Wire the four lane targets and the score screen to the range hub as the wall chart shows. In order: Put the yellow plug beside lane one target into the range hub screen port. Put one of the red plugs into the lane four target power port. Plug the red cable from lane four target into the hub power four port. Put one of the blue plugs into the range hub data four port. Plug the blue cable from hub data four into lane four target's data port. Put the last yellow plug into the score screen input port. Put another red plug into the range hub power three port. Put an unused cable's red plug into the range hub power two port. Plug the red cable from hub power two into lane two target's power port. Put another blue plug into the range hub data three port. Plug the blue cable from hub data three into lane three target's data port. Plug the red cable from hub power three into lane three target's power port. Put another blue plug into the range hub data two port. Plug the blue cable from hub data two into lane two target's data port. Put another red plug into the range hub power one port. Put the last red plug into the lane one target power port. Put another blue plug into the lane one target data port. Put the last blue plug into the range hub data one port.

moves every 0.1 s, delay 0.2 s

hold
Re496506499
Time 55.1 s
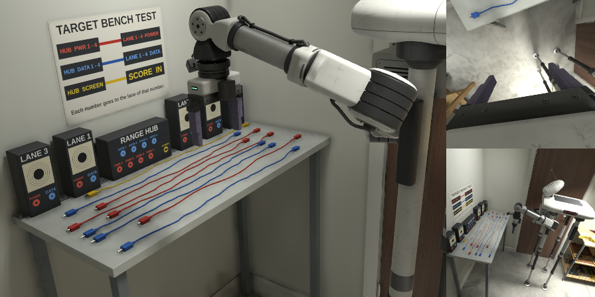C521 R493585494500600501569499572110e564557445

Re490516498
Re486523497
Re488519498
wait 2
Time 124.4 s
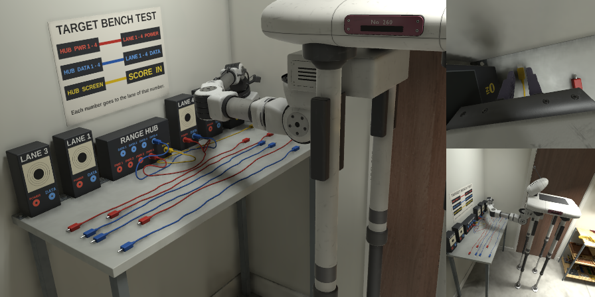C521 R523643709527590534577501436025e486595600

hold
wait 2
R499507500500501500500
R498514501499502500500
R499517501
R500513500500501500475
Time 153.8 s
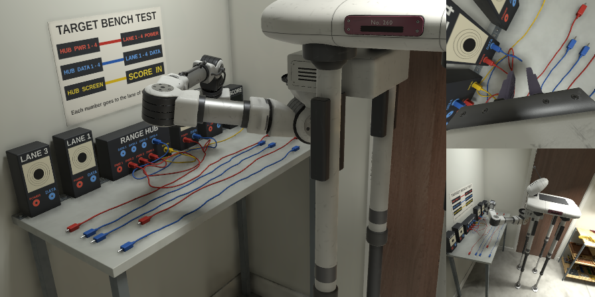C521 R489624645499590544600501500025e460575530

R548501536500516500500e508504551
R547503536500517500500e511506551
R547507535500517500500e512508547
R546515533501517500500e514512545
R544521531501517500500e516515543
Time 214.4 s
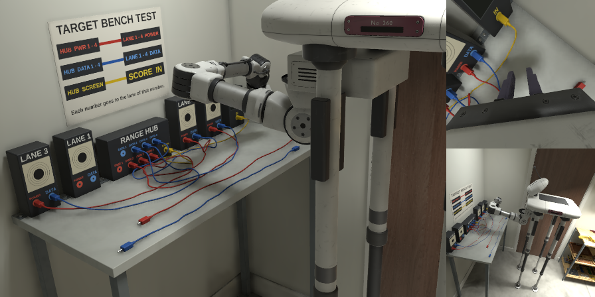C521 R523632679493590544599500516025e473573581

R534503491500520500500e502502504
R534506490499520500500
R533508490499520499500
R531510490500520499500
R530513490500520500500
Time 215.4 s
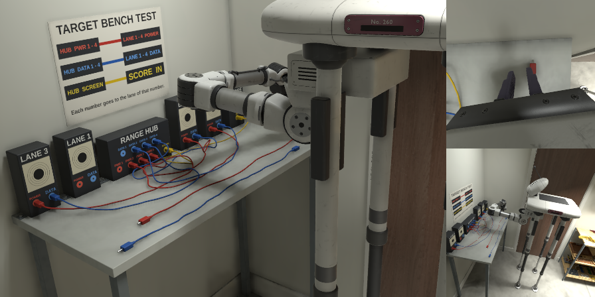C521 R555640671522590538586500449025e475581587

R507505497500505500500e501505502
R503502499500502500500e500504501
Re501500501
hold
hold
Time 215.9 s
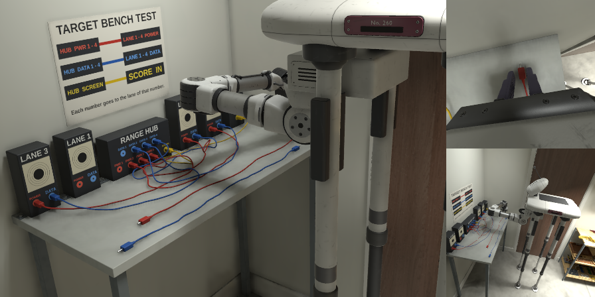C521 R561643669527590535579500438025e477584589

hold
hold
R500508500500502500500
R500515500500504500500
R500517500
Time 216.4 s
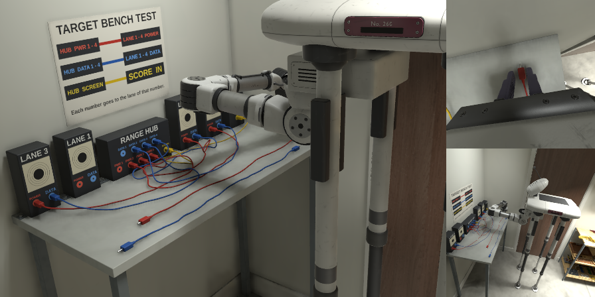C521 R561644669527590535578500438025e477584589

R500513500500502500475
R500509500
hold
R500501500
hold
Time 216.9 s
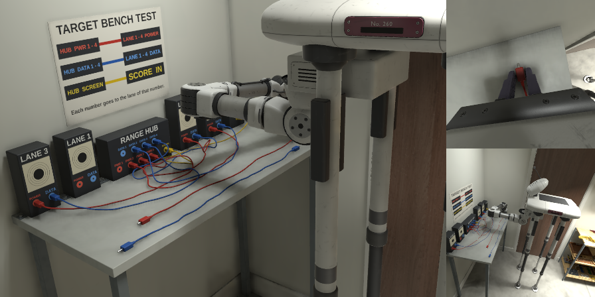C521 R561650669529590533576500435016e476588589

hold
hold
hold
R496490499499498500500
R489478497499496500500
R477466493500491500500e487479481
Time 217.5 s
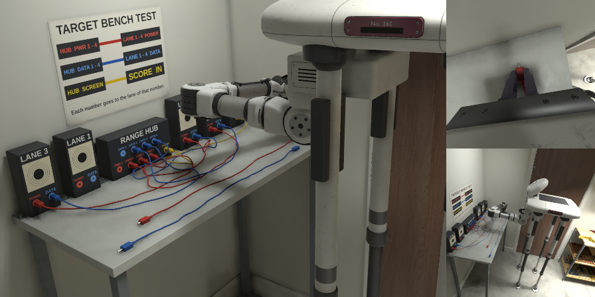C521 R561650669528590533576500435015e476589589

R466462489500488500500e482476472
R459462485500486500500e480476465
R456467482500485500500e480478460
R453474479500484500500e480483456
R451480476500484500500e481485452
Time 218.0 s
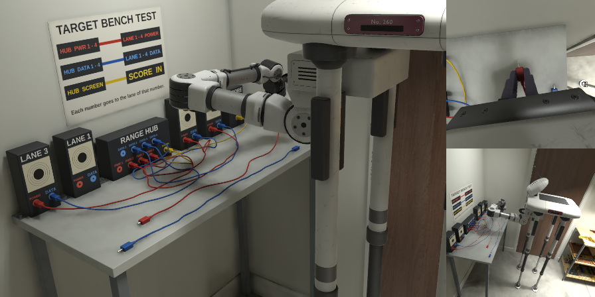C521 R547633663522590538586500450015e470580579

R450488473500485500500e482491449
R450495470500485500500e484495446
R449498469499485500500e487499446
R449500469499485500500e491499447
R450500469499485500500e494499447
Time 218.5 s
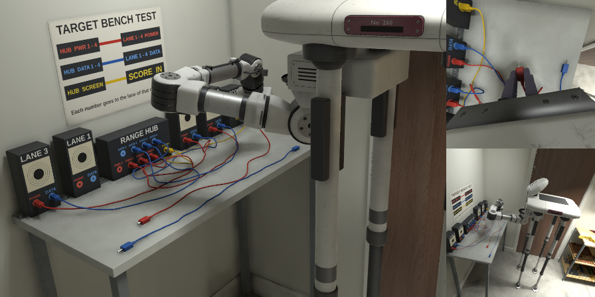C521 R523626649511590543597500475015e462573554

R450500468500485500500e497501445
R450500468500485500500e500502446
R449500468500485500500e503504447
R450500469500486500500e506503450
R450501468500486500500e509503453
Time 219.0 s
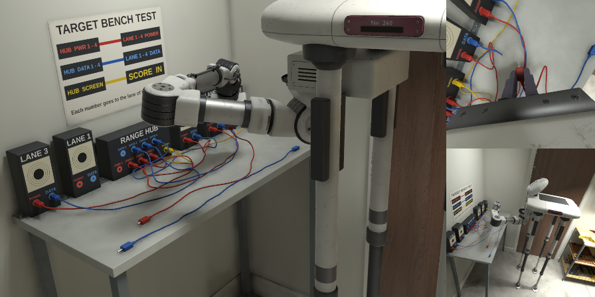C521 R498626633500590544600499500015e460574526

R450500468499485500500e510502456
R449500468499485501500e512501460
R449500468500485501500e513503462
R449501467500485500500e514504465
R450500467500485500500e514503469
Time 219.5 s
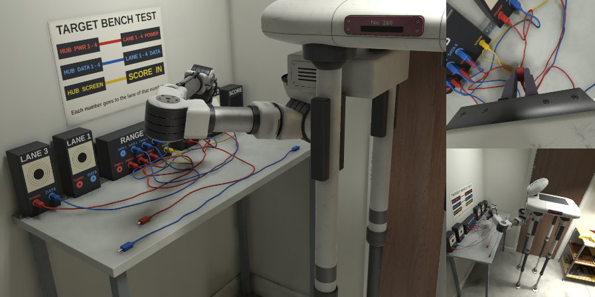C521 R473626616489590543597500525015e466575503

R450501468499485500500e514500471
R449501468500485500500e513501476
R449503469500485500500e511503480
R449508473500484501500e507505487
R449516478499483501500e502507495
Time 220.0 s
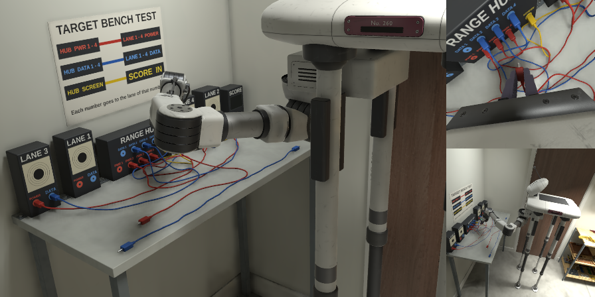C521 R448626599479590539587499549015e473577487

R453524486500484500500e497510503
R459530494500485500500e493513508
R468530501500488501500e491513512
R476526504500491501500e491511514
R485518504500494501500
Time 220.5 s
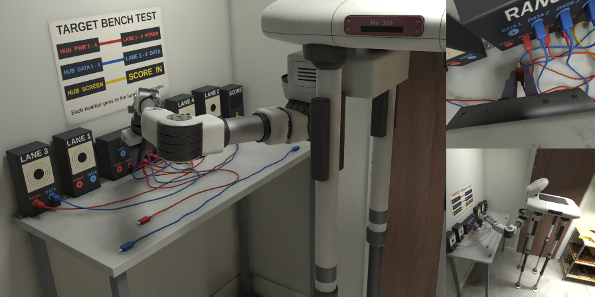C521 R425637590470590531571499571015e474581485

R491512503500496500500
hold
R499502501500499500500
hold
hold
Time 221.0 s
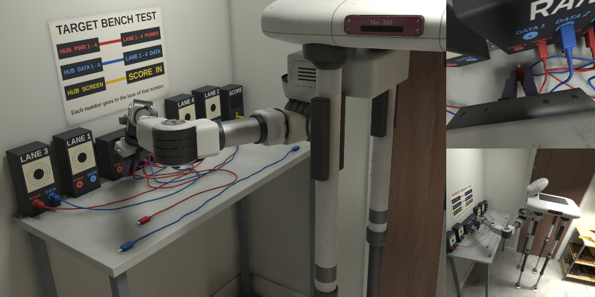C521 R419644591467590528565500576015e471585490

R500500500
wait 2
R496500507
R492500513
R491500515
R492500511
R492500509501500501500
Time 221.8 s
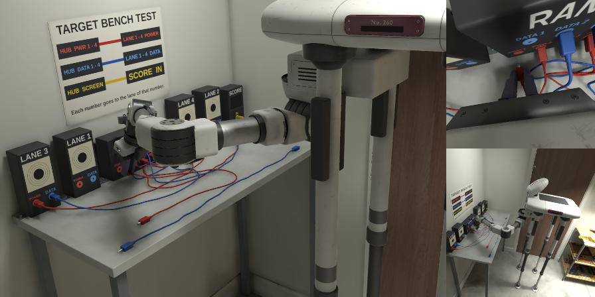C521 R418644594467590528565500576015e469586492

R492500508
R492500508501500501500e497499507
R491500508
R491500507501500502500
hold
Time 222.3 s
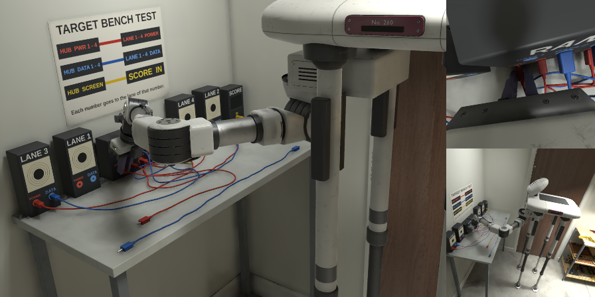C521 R414644598467590528564500577015e467586497

hold
R498500502
R501500499501500501500
hold
R501500499
